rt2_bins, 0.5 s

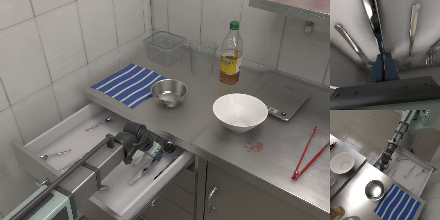R 549 631 29, 34 32 -88, -68 73 0, 8. Camera 496 -374 1033, 7 79 -61, 99 -11 -3

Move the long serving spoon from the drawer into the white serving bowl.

0 90 91 167 128 128 128 254
